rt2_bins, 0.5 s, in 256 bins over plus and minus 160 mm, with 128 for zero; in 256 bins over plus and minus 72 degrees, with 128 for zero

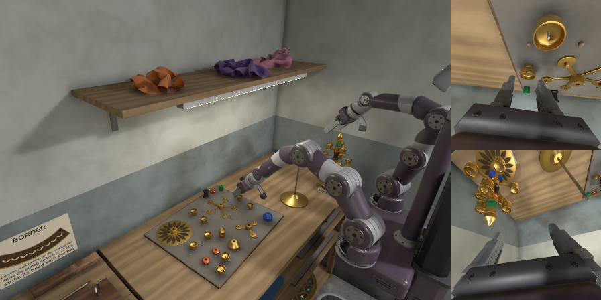R 372 -271 378, 59 -15 -79, 25 97 0, 94. L 651 97 55, 60 -9 -79, 15 99 0, 45. Base. Camera -61 1011 843, 60 -67 -43, -74 -67 2

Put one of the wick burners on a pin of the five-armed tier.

0 128 128 128 128 128 128 0 127 128 121 128 128 128 133 128 128 128
